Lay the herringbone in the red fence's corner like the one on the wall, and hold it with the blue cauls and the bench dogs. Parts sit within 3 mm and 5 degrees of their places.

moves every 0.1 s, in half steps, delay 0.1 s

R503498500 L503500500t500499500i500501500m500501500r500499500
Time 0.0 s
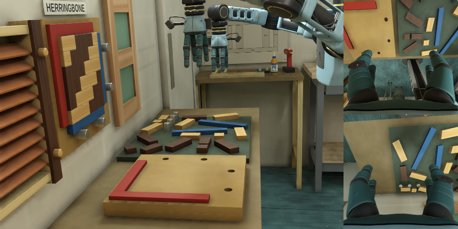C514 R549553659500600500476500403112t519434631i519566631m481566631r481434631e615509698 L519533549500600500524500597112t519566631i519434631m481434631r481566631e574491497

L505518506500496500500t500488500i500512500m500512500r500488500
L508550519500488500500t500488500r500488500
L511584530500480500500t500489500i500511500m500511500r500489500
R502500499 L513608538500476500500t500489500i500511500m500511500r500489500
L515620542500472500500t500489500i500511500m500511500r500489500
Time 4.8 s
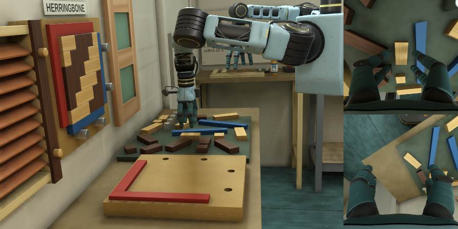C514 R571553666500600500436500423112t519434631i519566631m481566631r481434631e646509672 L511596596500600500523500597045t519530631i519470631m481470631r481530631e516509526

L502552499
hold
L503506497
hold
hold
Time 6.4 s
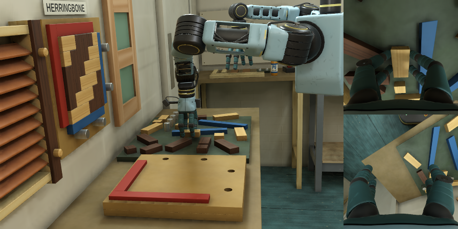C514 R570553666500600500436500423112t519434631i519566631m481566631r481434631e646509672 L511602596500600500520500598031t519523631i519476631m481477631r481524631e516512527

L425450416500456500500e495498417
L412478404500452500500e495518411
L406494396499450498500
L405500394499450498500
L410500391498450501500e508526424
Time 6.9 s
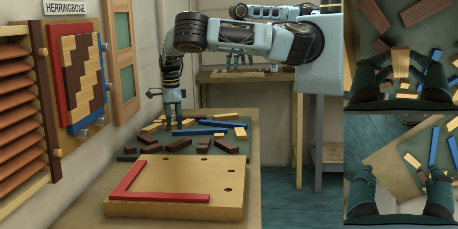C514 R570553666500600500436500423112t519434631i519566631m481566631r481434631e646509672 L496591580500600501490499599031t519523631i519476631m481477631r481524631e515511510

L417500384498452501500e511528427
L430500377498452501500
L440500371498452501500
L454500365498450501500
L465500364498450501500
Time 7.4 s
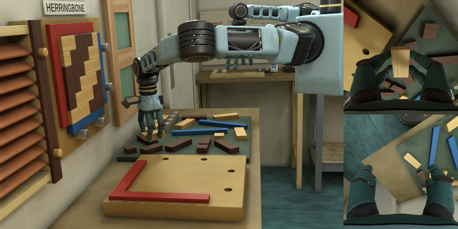C514 R570553666500600500436500423112t519434631i519566631m481566631r481434631e646509672 L478591555500600501455499589031t519523631i519476631m481477631r481524631e518516492

L478498361497452500500
L485498360497452500500
L494498359497452500500
L500498356498452501500
L507498358498452501500
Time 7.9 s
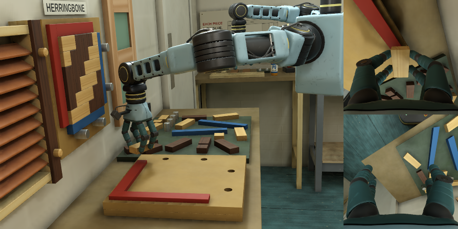C514 R570553666500600500436500423112t519434631i519566631m481566631r481434631e646509672 L472592526501600501426500567031t519523631i519476631m481477631r481524631e528521474

L513498359498450501500
L518500360497450500500
L521498363497452500500
L521498376499458498500
L520498397500464500500
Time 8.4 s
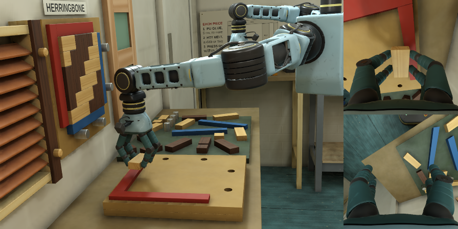C514 R570553666500600500436500423112t519434631i519566631m481566631r481434631e646509672 L474592495500600501407500537031t519523631i519476631m481477631r481524630e542529460

L513498433498476501500
L509498467
hold
hold
hold
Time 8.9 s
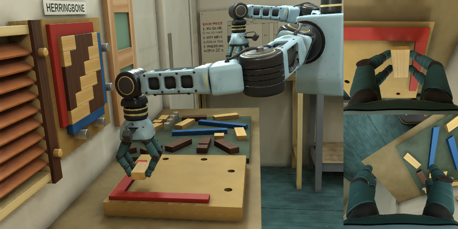C514 R570553666500600500436500423112t519434631i519566631m481566631r481434631e646509672 L477592481500600500402500520031t519523631i519476631m481477631r481524631e549531456

hold
hold
hold
L503498503
hold
hold
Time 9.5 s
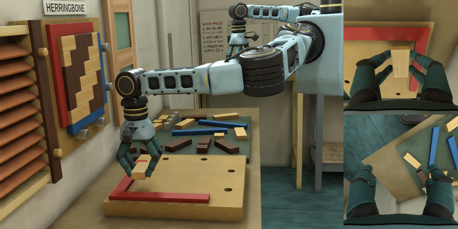C514 R570553666500600500436500423112t519434631i519566631m481566631r481434631e646509672 L477592482500600500402500521031t519523631i519476631m481477631r481524631e549531456

hold
hold
L507520499500504500500
L510542497502506499500
L510554497e497506503
L506548498e495508504
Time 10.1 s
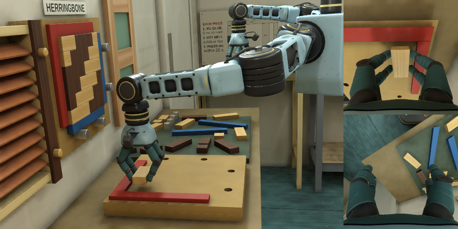C514 R570553666500600500436500423112t519434631i519566631m481566631r481434631e646509672 L477596482500600500403500523031t519523631i519476631m481477631r481524631e549531456

L503530500
L503514500
hold
hold
hold
Lt500496499i500507498m500506499r500494499
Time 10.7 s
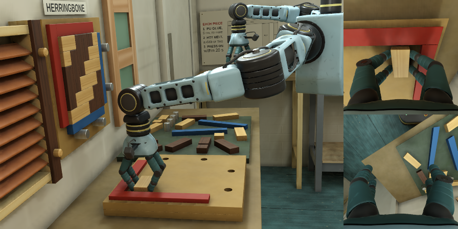C514 R570553666500600500436500423112t519434631i519566631m481566631r481434631e646509672 L478602481500600501403500523031t519523631i519476631m481477631r481524630e549532456

Lt500501500i500501500m500501500r500501500
Lt500502500i500498500m500498500r500502500
L503498500501500504500t500504500i500496500m500496500r500504500
L503494500502500519500i500496500m500496500
L506488501505500532500t500503500r500502500
L507482499507502543500m500498500
L504480499508500545500
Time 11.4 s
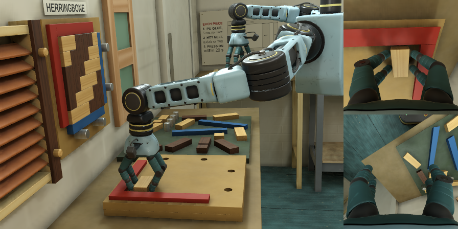C514 R570553666500600500436500423112t519434631i519566631m481566631r481434631e646509672 L477601481492600502403492523040t519527631i519472631m481472631r481528631e553533454

L489486496506500533500t500501500r500501500
L473492496
L463498496502500506500
L467500501
L480498503
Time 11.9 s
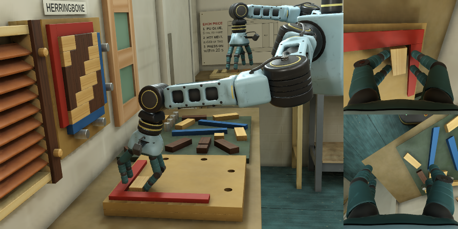C514 R570553666500600500436500423112t519434631i519566631m481566631r481434631e646509672 L474599481472596505407471523042t519529631i519471631m481471631r481529631e560536452

hold
hold
Li500502500
hold
hold
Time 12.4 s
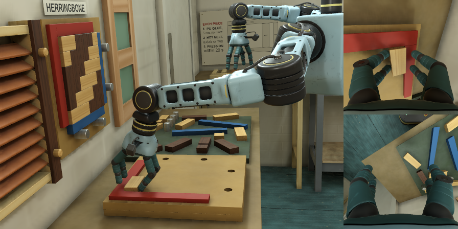C514 R570553666500600500436500423112t519434631i519566631m481566631r481434631e646509672 L471599481471596506407471523043t519529631i519470631m481470631r481529631e558535452

hold
L509498498i500503499
L516494500e513510497
L523472512500502500500
L530452535499504498500i500501500
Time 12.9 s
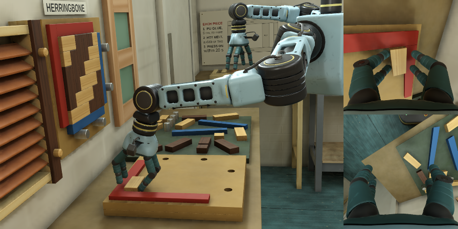C514 R570553666500600500436500423112t519434631i519566631m481566631r481434631e646509672 L472599481471596506407471523042t519529631i519471631m481471631r481529631e559536452

L545456566496510495500i500499500
L558474592495516494500e496496501
L568492610494520492500e485494504
L570500616494520492500e473492508
L571502617494520492500e463486512
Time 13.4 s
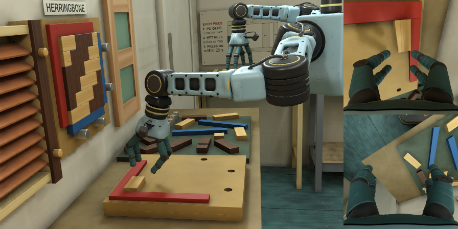C514 R570553666500600500436500423112t519434631i519566631m481566631r481434631e646509672 L481592495474596505408474531042t519529631i519471631m481471631r481529631e560535452

L573502616494522492500e453484518
L574502618495522491500e444478522
L574502618494522489500e429478534
L572502619494522489500
L573502616495522491500
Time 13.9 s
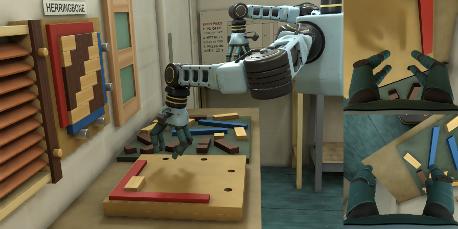C514 R570553666500600500436500423112t519434631i519566631m481566631r481434631e646509672 L495593519480598503413481545042t519529631i519471631m481471631r481529631e550532455

L573502616497522490500
L574502618497522490500
L574504618497522490500
L574504618497522490500
L574504618497522490500e417458618
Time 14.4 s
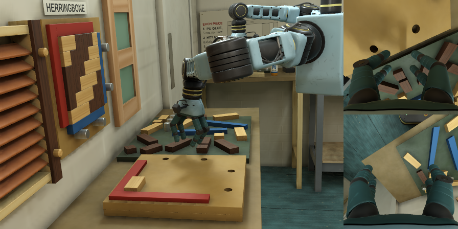C514 R570553666500600500436500423112t519434631i519566631m481566631r481434631e646509672 L510593544487599502420488559042t519529631i519471631m481471631r481529631e531524469

L573502616497522490500e428458634
L573502616498522491500
L573502616500520490500
L573502616500522490500
L571502615500520490500
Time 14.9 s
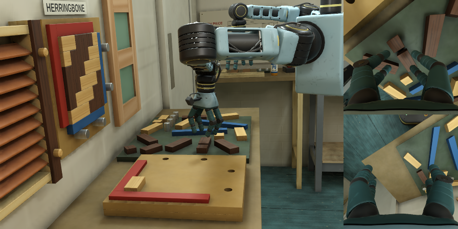C514 R570553666500600500436500423112t519434631i519566631m481566631r481434631e646509672 L525594569493600500430495571042t519529631i519471631m481471631r481529631e517516496

L565502604500520490500
L556502589501516492500e499498604
L538502557
hold
L508500507502502499500
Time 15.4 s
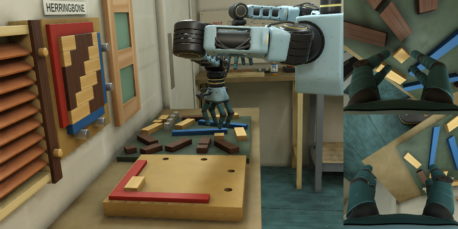C514 R570553667500600500436500423112t519434631i519566631m481566631r481434631e646509672 L537595589499600499440500580042t519529631i519471631m481471631r481529631e514515521

hold
hold
hold
hold
hold
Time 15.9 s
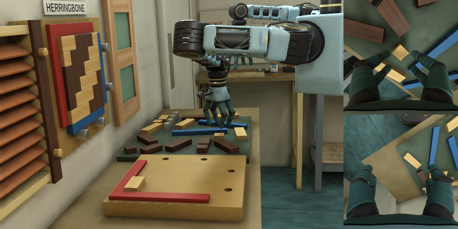C514 R570553666500600500436500423112t519434631i519566631m481566631r481434631e646509672 L538595590500600500440500580042t519529631i519471631m481471631r481529631e514515522

L499500496
hold
hold
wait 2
L499526496500498500500t500495500i500504500m500505500r500496500
L498552494500496500500
